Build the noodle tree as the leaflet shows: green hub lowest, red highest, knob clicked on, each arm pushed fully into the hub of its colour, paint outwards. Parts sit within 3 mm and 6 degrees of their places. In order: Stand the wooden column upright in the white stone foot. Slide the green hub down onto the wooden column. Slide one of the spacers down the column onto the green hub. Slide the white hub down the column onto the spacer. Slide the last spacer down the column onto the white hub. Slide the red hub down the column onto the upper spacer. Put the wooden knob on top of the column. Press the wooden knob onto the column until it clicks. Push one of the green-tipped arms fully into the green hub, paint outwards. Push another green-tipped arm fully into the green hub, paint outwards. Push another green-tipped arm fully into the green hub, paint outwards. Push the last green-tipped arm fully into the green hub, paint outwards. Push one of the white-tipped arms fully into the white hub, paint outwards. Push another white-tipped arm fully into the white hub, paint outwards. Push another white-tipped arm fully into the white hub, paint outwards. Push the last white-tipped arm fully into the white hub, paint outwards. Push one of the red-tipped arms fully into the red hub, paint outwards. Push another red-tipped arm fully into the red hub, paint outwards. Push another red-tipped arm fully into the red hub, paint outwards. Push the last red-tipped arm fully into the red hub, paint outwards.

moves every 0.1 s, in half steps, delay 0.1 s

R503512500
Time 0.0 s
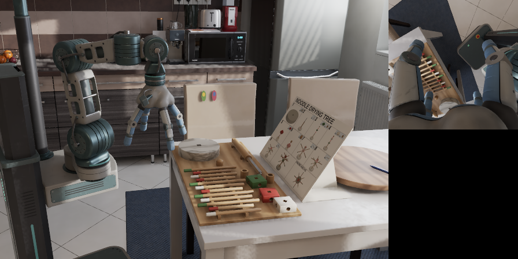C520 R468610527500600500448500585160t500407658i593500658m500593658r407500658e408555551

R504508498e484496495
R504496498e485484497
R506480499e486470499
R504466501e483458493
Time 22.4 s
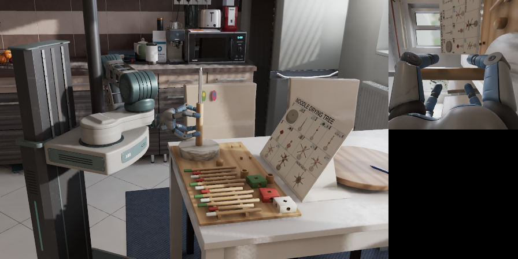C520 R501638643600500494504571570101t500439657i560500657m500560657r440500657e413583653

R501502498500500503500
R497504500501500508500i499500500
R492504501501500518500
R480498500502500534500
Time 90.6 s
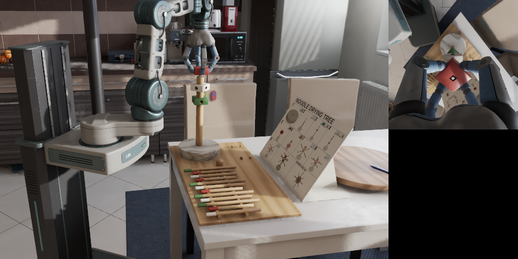C520 R504582643501600499598499518046t500467656i533500656m500532656r467500656e466526583

R502510501i479499492m501480492r520499492
R504508501
R503508500i479499492m501480492r520499492
R503508500i479499492m501480492r520499492
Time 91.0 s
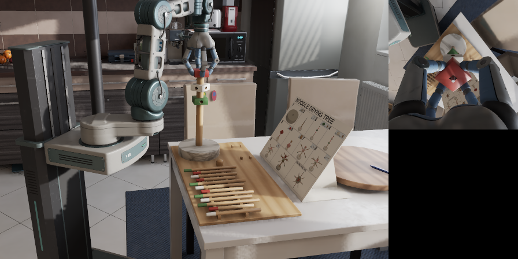C520 R504585643501600500598499519046t500467656i533500656m500532657r467500656e466527582

Ri479499491m501480492r520499492
R504506501i479499491m501480492r520499492
Ri479499491m501480492r520499492
Ri479499492m501480492r520499492
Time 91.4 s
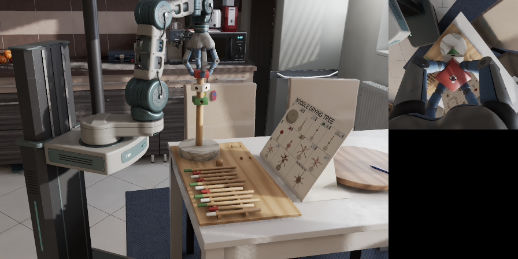C520 R504585643501600499598499519046t500467656i533500656m500532657r467500656e467527582

Ri479499492m501480492r520499492
Rt500509497i484499494m501485494r516499494
Rt500503499i495500498m500495498r505500498
Rt500499500i501500500m500501500r499500500
Rt500497500i503500500m500503500r497500500
Rt500495500i505500500m500505500r495500500
Rt500491500i509500500m500509500r491500500
Rt500493501
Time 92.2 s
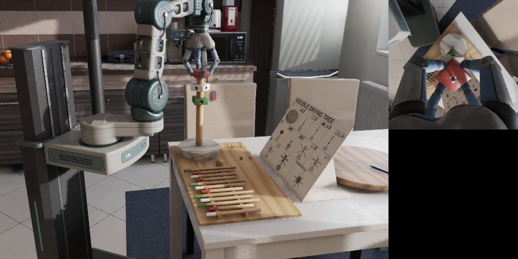C520 R504585643501600499598499519055t500462656i537500657m500537657r463500657e466527582

Rt500496501i505500501m500505501r495500501
R502504501
R502494501
R502478501
